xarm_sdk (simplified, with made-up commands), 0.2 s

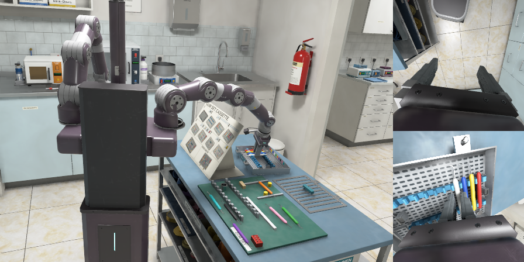R 376 -671 44, 30 4 -95, 94 12 31, 16. L 387 147 199, 0 0 -100, 0 100 0, 94. Base. Camera -1230 -185 776, 93 -9 -36, -7 -100 7
right.set_servo_cartesian([376.4, -670.9, 44.2, 162.2, -0.1, 97.4])
right.set_gripper_position(147)
left.set_servo_cartesian([386.7, 147.4, 199.0, 179.9, -0.1, 180.0])
left.set_gripper_position(850)
base.move(0.0, 0.0, 0.0)

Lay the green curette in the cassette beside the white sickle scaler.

right.set_servo_cartesian([356.1, -673.8, 77.6, 162.9, -0.4, 93.8])
left.set_servo_cartesian([386.2, 147.6, 199.1, 179.9, 0.0, 180.0])
